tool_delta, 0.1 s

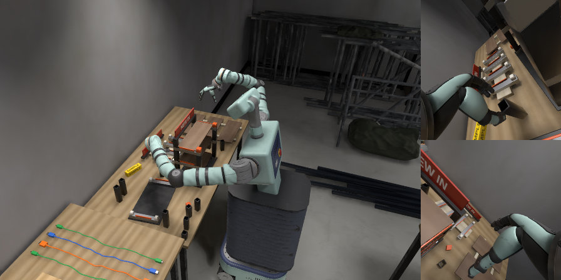R -4 948 1738, 0 100 0, -95 0 33, 81, tips 13 -10 103, 18 89 104, 3 90 105. L -283 1179 1449, 0 100 0, 0 0 -100, 44, tips 12 -11 104, 18 -68 105, 4 -68 105. Base. Camera 1336, 1 59 81, 100 -1 0

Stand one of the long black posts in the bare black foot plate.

R500499500 L498499510500499502501t500500500i500500500m500500500 B500500500
